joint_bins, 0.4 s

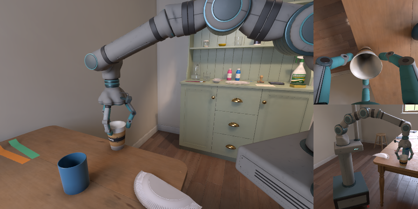R joints -52 50 10 52 0 68 -38, 518 527 104, 0 0 -100, 0 100 0, 86, tips 0 -51 179, 46 27 178, -46 27 179. Camera -158 558 396, 91 -30 -28, -32 -95 -1

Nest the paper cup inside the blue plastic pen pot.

128 126 127 128 128 130 128 110 128 129 128 126 127 128 129 127 128
